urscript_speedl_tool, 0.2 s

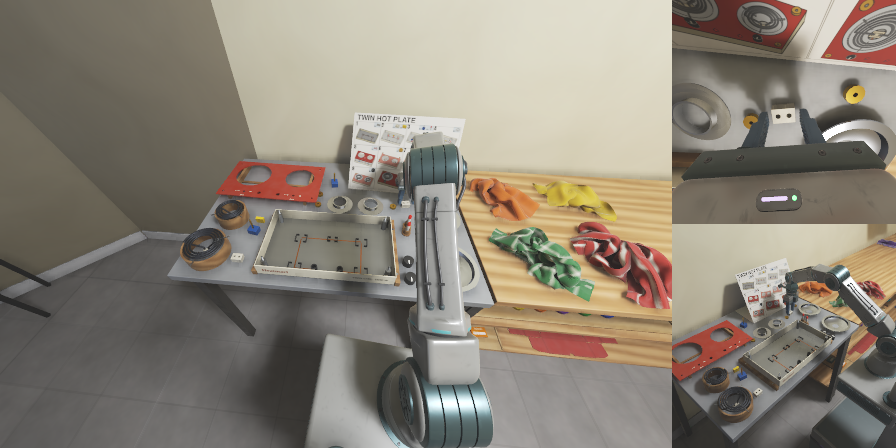R 280 605 661, -1 100 -1, 100 1 4, 44. Base. Camera 634, 0 75 66, 100 0 0

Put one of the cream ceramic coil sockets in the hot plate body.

speedl(in_tool([0.001, 0.002, 0.025, -0.01, 0.00, -0.01]), a=5)
rq_move(153)
set_base([0.000, 0.000, 0.00])
